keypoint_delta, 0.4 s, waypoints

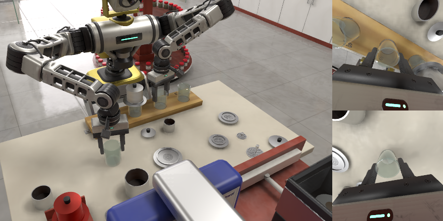R -152 676 720, 0 100 0, -96 0 -27, 57. L 5 661 1031, 0 100 0, -70 0 -72, 57. Base. Camera 737, 2 58 81, 100 -4 0

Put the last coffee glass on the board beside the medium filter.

R500500500489499498510499503 L500500500492500492508500508 B500500500
